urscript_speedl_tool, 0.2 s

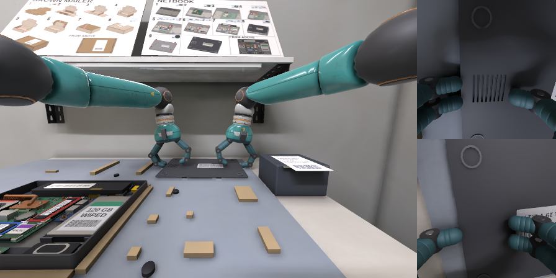R 87 162 472, -16 99 0, -99 -16 2, 48, tips 0 -35 130, 12 31 130, -12 31 130. L -125 161 476, 14 99 0, 99 -14 -1, 48, tips 0 32 130, 12 -33 131, -12 -33 131. Base. Head 0 8. Camera 976, 0 14 99, 100 0 0

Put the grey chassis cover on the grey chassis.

speedl(in_tool([-0.003, 0.007, -0.025, 0.00, 0.00, 0.00]), a=5) # right
rq_move(163) # right
set_thumb([0.000, 0.006, -0.004]) # right
set_index([0.000, 0.000, 0.000]) # right
set_middle([0.000, 0.000, 0.000]) # right
speedl(in_tool([-0.003, 0.005, -0.029, 0.00, 0.00, 0.00]), a=5) # left
rq_move(162) # left
set_thumb([0.000, 0.000, 0.000]) # left
set_index([0.000, 0.008, -0.001]) # left
set_middle([0.000, 0.000, 0.000]) # left
set_base([0.000, 0.000, 0.00])
set_head([0.00, 0.00])
